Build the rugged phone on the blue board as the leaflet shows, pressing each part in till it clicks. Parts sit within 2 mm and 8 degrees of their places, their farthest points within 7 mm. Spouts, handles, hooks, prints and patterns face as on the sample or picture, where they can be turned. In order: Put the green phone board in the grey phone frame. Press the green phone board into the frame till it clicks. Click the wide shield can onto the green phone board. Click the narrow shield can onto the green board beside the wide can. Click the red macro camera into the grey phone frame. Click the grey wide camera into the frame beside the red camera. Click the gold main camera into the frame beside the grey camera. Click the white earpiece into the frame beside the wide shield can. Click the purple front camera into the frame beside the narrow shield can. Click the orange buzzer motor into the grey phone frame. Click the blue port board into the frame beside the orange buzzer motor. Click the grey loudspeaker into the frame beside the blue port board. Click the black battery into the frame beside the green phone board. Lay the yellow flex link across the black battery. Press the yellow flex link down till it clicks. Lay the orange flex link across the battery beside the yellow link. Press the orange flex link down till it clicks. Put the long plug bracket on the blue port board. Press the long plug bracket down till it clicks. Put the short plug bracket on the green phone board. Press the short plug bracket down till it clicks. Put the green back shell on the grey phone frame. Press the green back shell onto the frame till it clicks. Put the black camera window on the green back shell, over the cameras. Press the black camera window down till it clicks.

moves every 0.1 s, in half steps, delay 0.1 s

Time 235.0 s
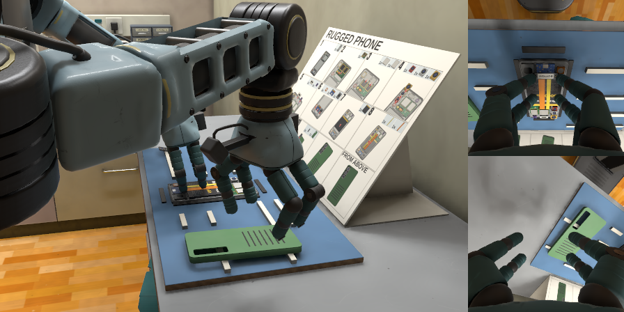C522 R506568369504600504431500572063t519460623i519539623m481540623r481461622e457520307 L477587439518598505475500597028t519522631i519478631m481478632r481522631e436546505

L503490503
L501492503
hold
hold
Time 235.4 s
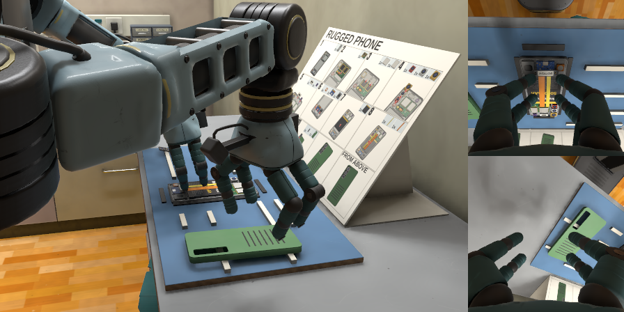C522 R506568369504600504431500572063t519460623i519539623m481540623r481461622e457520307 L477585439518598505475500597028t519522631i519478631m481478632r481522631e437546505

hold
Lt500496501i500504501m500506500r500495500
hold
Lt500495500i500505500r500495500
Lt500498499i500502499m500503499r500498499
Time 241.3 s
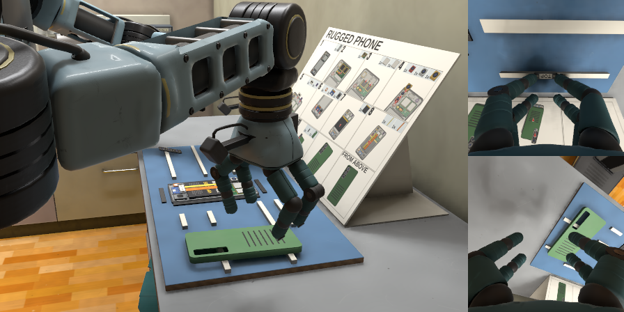C522 R506568369504600504431500572063t519460623i519539623m481540623r481461622e457520307 L514588484514599504476500597025t518520631i519479631m481479631r481520631e438535515

Lt500494500m500505500
Lt500494500i500506500m500505500r500495500
Lt500499499i500501499m500505500r500495500
Lm500505500
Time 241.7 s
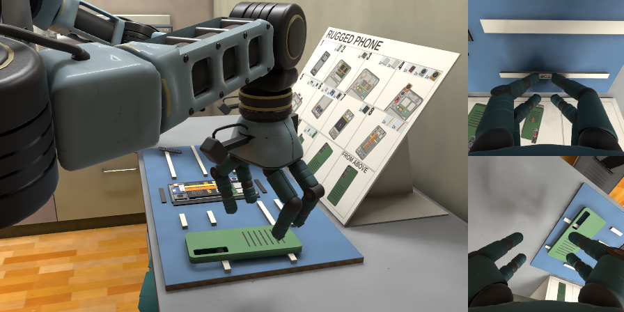C522 R506568369504600504431500572063t519460623i519539623m481540623r481461622e457520307 L514588484513599504476500597017t518516632i519482632m481485631r481515631e438535515

Lm500505500r500495500
Lm500505500r500495500
Li500501500m500505500r500495500
Li500500501m500505500r500495500
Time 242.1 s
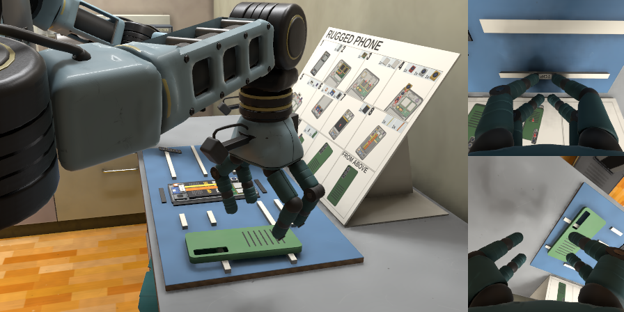C522 R506568369504600504431500572063t519460623i519539623m481540623r481461622e457520307 L514588484513599504476500597018t518516631i519482631m481491631r481509631e438535515

Lt500498499i500504499m500503498r500497498
Lt500493497i500510496m500509495r500491495
Lt500489496i500517494m500515492r500485492
Lt500488496i500518493m500516492r500485492
Lt500488495m500515492
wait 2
L497492501
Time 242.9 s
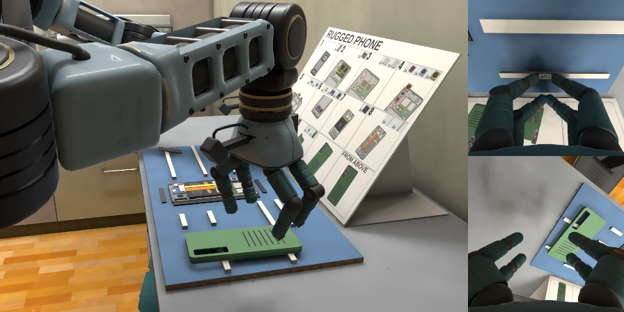C522 R506568369504600504431500572063t519460623i519539623m481540623r481461622e457520307 L514588484514599503476500597018t518516631i519482631m481495630r481506630e438535515

L498482499
L494470492
L490464478
L479472454
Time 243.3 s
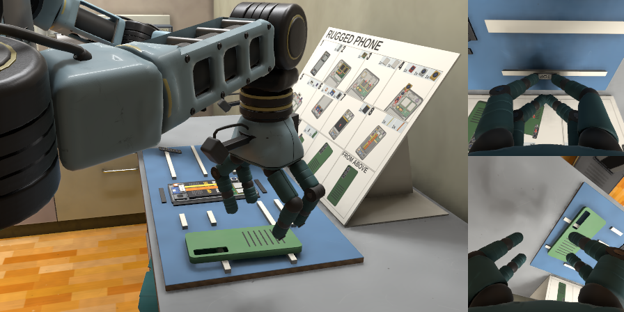C522 R506568369504600504431500572063t519460623i519539623m481540623r481461622e457520307 L514585483514599504476500597018t518515630i519481631m481495630r481506630e438534515

L470482430
L461492406
L455496391
L451500382
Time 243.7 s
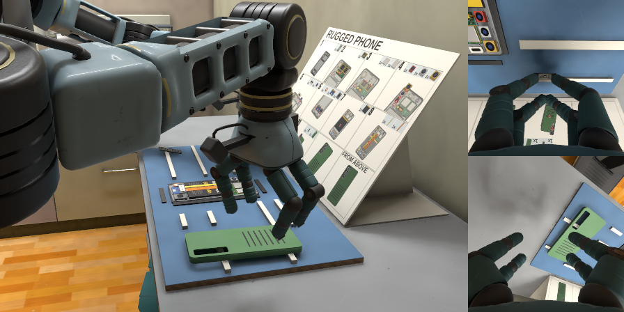C522 R506568369504600504431500572063t519460623i519539623m481540623r481461622e457520307 L509582470514599504476500597018t518515630i519481631m481495630r481506630e439536512

L450500379
L453504384
L455506396
L465508418
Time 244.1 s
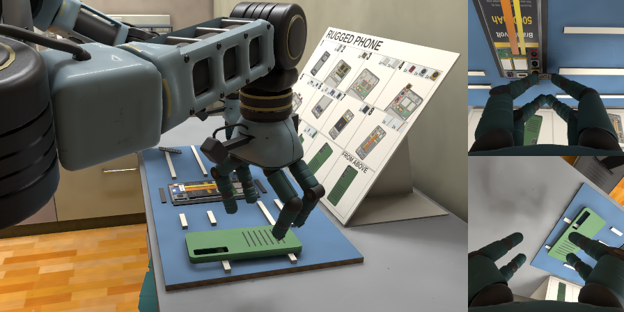C522 R506568369504600504431500572063t519460623i519539623m481540623r481461622e457520307 L502583451514599504476499597018t518515630i519481631m481495630r481506630e442539504

L474506442
L483504467
hold
L495500496
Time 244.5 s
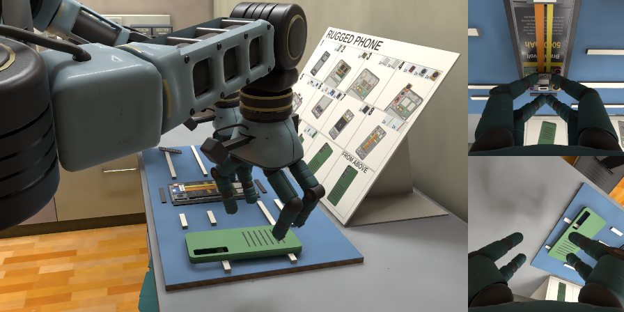C522 R506568369504600504431500572063t519460623i519539623m481540623r481461622e457520307 L499584444514599504476499597018t518515630i519481631m481495630r481506630e443540501

hold
hold
L497504501498496499500
L497508503
L496512505500494500500
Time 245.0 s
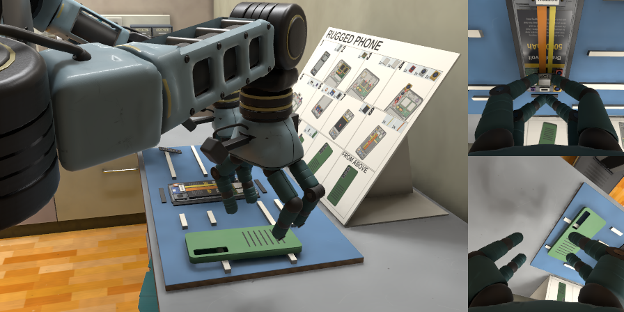C522 R506568369504600504431500572063t519460623i519539623m481540623r481461622e457520307 L499585444514599504474500597018t518515630i519481631m481495630r481506630e443541500

L497512503500496500500
L497510503
L496508501
hold
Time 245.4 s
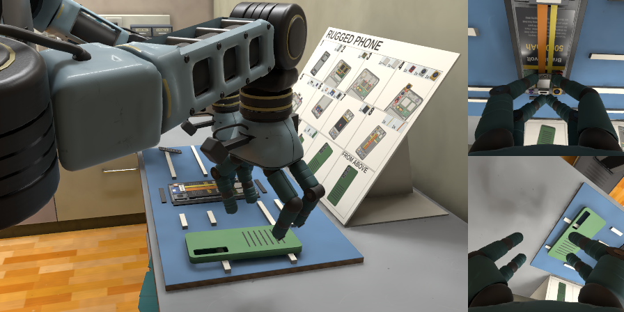C522 R506568369504600504431500572063t519460623i519539623m481540623r481461622e457520307 L499586444513599504473500596018t518515630i519481631m481495630r481506630e443541500

L497504501t500489496
Lt500492497i500514494m500508495r500492495
L497500501t500499499i500506498m500495499r500505499
Lt500504501i500499500m500487501r500513501
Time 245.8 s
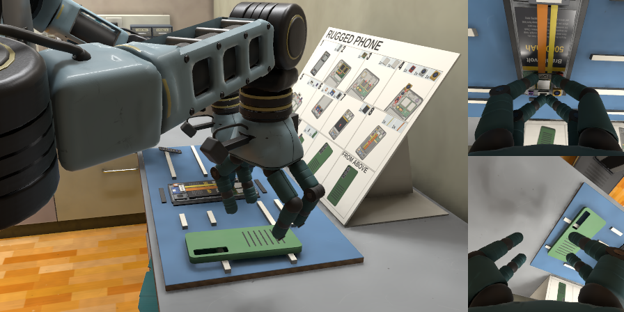C522 R506568369504600504431500572063t519460623i519539623m481540623r481461622e457520307 L499587444513599504473500596018t518515630i519481631m481494630r481506630e442541500

Lt500505501m500486502r500513502
Li500498501
Li500498500
Lm500498500
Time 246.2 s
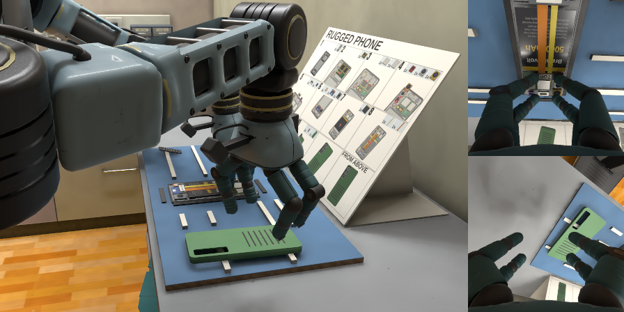C522 R506568369504600504431500572063t519460623i519539623m481540623r481461622e457520307 L499587444513599504473500596022t518520631i519481631m481481631r481518631e442541500

hold
L500498500
L500494500
Lt501500500
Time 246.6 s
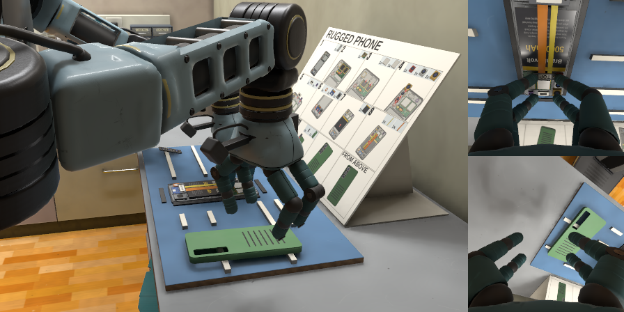C522 R506568369504600504431500572063t519460623i519539623m481540623r481461622e457520307 L499587444513599504473500596024t518520631i519480631m481480631r481519631e442541500

hold
L498496499
Lt500494500i500504500m500505500r500494500
hold
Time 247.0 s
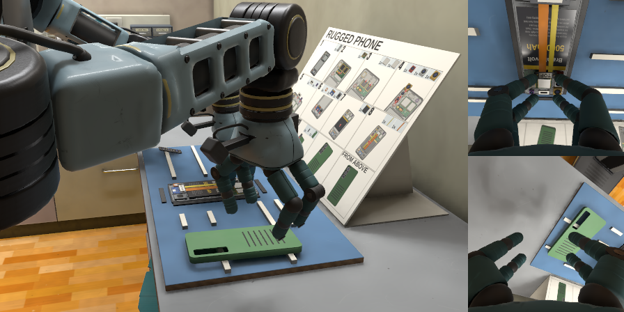C522 R506568369504600504431500572063t519460623i519539623m481540623r481461622e457520307 L499586444513599504473500596024t519520631i519480631m481480631r481519631e443541500

Lt500494500i500504500m500505500r500494500
Lt500494500i500504500m500505500r500494500
Lt500494500i500504500m500505500r500494500
Lt500494500i500504500m500505500r500494500
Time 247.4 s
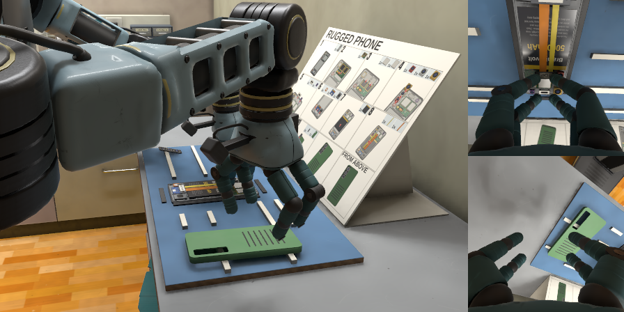C522 R506568369504600504431500572063t519460623i519539623m481540623r481461622e457520307 L499586444513599504473500596009t519511631i519486631m481487631r481511631e443541500

Lt500494500i500504500m500505500r500494500
Lt500495500i500504500m500505500r500495500
Li500504500m500505500
L497502501i500504501m500505500
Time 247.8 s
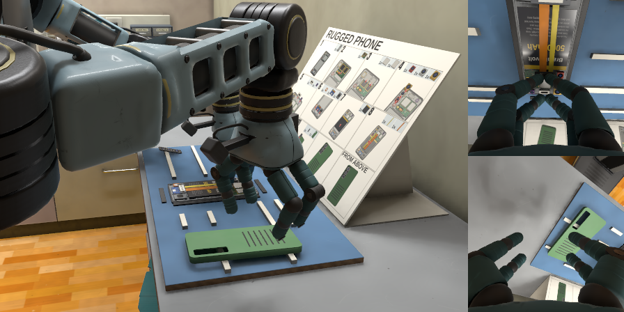C522 R506568369504600504431500572063t519460623i519539623m481540623r481461622e457520307 L499586444513599504473500596000t519505631i519490631m481492632r481506632e443541500

L497506501i500505500
L497508501i500505500
L497510503t500497498i500504498m500506497r500494497
L497512503t500494498i500507497m500509496r500491496
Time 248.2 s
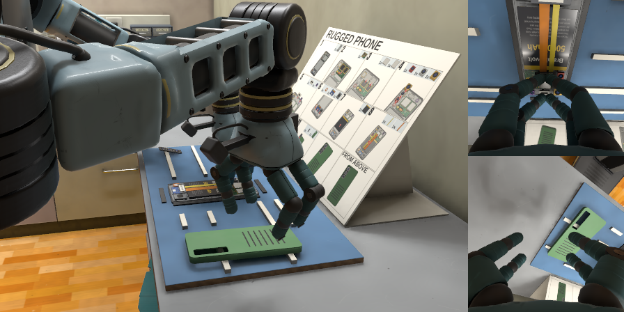C522 R506568369504600504431500572063t519460623i519539623m481540623r481461622e457520307 L499586444513599504473500596000t519505632i519492632m481493632r481506632e443541500

L497514503t500490495i500513493m500514492r500485492
L497518501t500488494i500517491m500518490r500481490
L497520501
Li500517491m500519490r500481489
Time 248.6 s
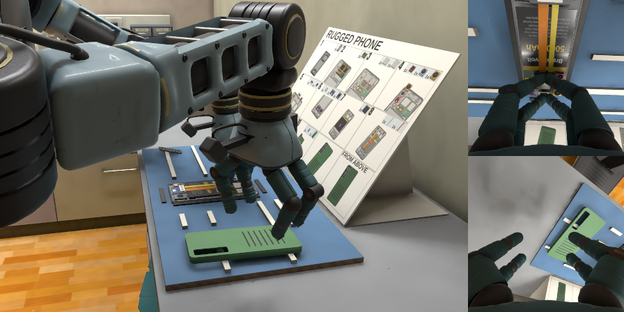C522 R506568369504600504431500572063t519460623i519539623m481540623r481461622e457520308 L499587444513599503473500596000t519504630i519493630m481495631r481505631e443541500

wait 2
Rt500499501i500501501m500501501r500499502 Lr500481490
Rt500492505i500508505m500508505r500492505
Rt500483508i500517508m500517508r500483508
Rt500478507i500523507m500522507r500478507
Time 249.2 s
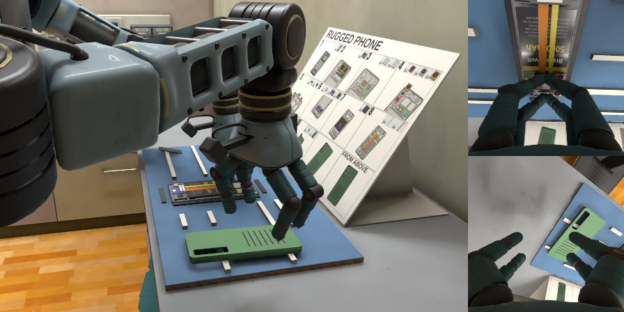C522 R506568369504600504431500572068t519458625i519542624m481542624r481458624e457520308 L499587444513599503473500596000t519503630i519493630m481495631r481505631e443541500

Rt500486504i500514505m500514505r500486505
Rt500491500i500511501m500511501r500489501
Rr500494500 Lm500518490
Lt500490495i500516492r500482490
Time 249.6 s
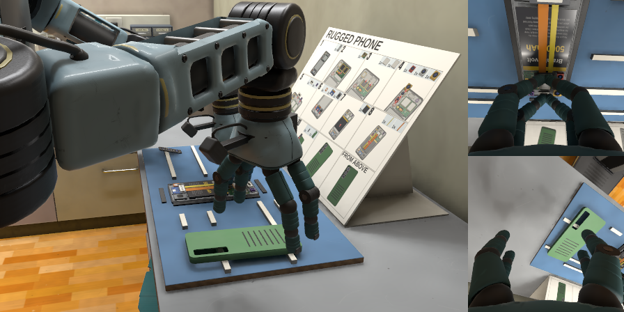C522 R506568369504600504431500572109t519437632i519562632m481562632r481438631e457520308 L499587444513599503473500596000t519503630i519493630m481495631r481505631e443541500

Lm500517490
Rt500512500i500488500m500488500r500512500 L497512501
Ri500488500 L497502501
Rt500511500i500489500m500489500r500511500 L497494501m500518490
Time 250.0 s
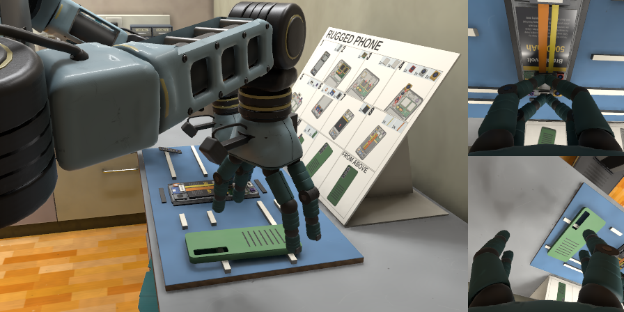C522 R506568369504600504431500572103t519441632i519560632m481560632r481440632e457520308 L499587444513599503473500596000t519504630i519493630m481495631r481505631e443541500

Rt500501500i500497500m500497500r500503500 L497486501i500516492
Rt500505501i500492501m500492501r500508501 L497478501t500489495
Rt500502500i500498500m500498500r500502500 L497466503i500517492r500481490
Rt500505501i500494501m500493501r500507501 L494454511500502500500t500491496i500515493m500516492r500483491
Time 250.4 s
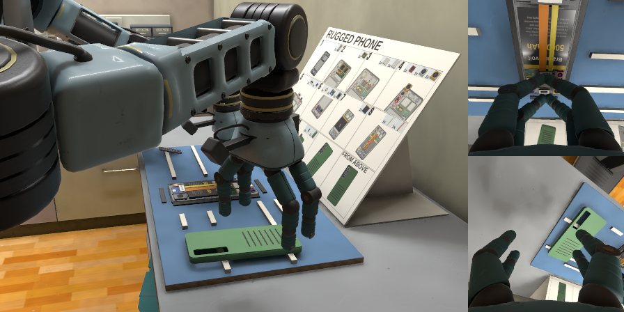C522 R506568369504600504431500572085t519449632i519550632m481550632r481449632e457520307 L499584444513599504473500596000t519503630i519493630m481495631r481505631e443541500

Rt500498499i500502499m500502499r500498499 L491438522500504500500t500499498i500507497m500507496r500493495
Rt500498499i500502499m500502499r500498499 L485426541500510500500t500507500i500497500m500496499r500505499
L479422560500514500500t500510501i500493501m500492500r500509500
L472432583500520500500
